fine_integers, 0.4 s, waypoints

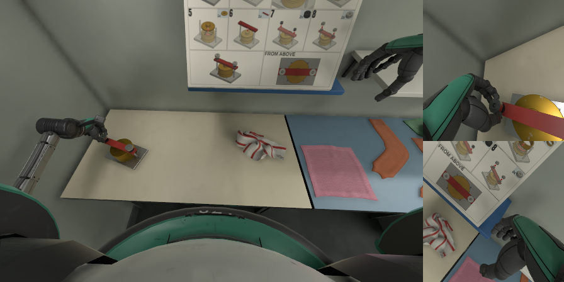R 418 -377 1194, 0 1 -100, 98 18 0, 65, tips 15 7 124, 21 86 126, 4 86 125, -13 87 122, -28 89 109. L 438 489 893, 0 1 -100, -92 -39 0, 21, tips 14 -29 124, 24 -66 125, 6 -65 125, -10 -40 61, -21 -40 55. Base. Head 2 55. Camera 78 4 1431, 55 2 -83, 4 -100 0
41815,-37734,119374,-20131,-24065,-141,6460,1487,671,12417,2086,8629,12554,379,8632,12544,-1276,8685,12173,-2766,8872,10939,43791,48939,89334,-26138,17340,114,2142,1370,-2920,12389,2386,-6602,12495,642,-6522,12500,-988,-4023,6066,-2089,-4017,5467,0,0,0,380,9675

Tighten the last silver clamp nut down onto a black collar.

41860,-37843,119323,-20131,-24061,-137,6459,1462,626,12388,2079,8581,12554,383,8601,12507,-1295,8737,12168,-2755,8877,10961,43796,48745,89418,-17027,26408,85,637,1696,-4339,11983,2288,-5819,12286,542,-5724,12200,-983,-4109,5672,-2130,-4114,5133,4,-13,-3,384,9676
